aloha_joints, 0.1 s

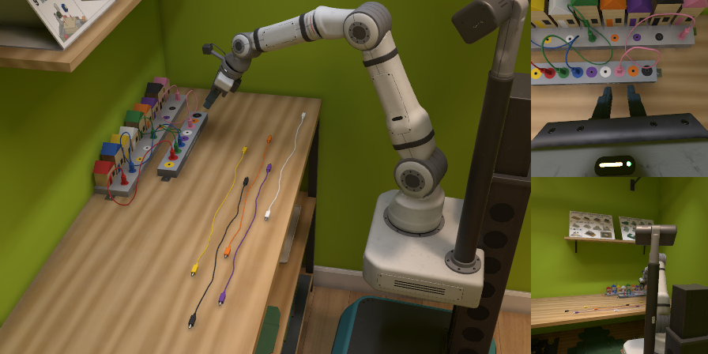R joints 16 21 95 18 34 -36, 691 -137 120, 54 2 -84, 12 -99 5, 24. Torso joints 356. Base. Camera 44 1519 1080, 23 -79 -57, -96 -27 -1
[0.272, 0.370, 1.653, 0.312, 0.589, -0.622, 0.22, 0.356, 0.000, 0.000, 0.000]

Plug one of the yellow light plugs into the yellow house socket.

[0.238, 0.324, 1.603, 0.071, 0.783, -0.606, 0.23, 0.356, 0.000, 0.000, 0.000]
